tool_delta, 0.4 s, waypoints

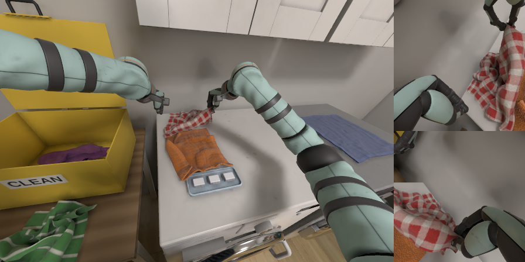R 81 267 479, -7 99 14, -42 -15 90, 0, tips 11 38 102, 18 45 105, 4 45 104. L -117 266 427, 1 99 16, -11 16 -98, 0, tips 9 -42 100, 15 -39 103, 2 -44 104. Base. Head -15 22. Camera 473, 5 63 78, 100 -8 0

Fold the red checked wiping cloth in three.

R503501500500500500500t506525485i498480489m500492496 L497501500500500500500t502507501i505494503m501499501 B500491500
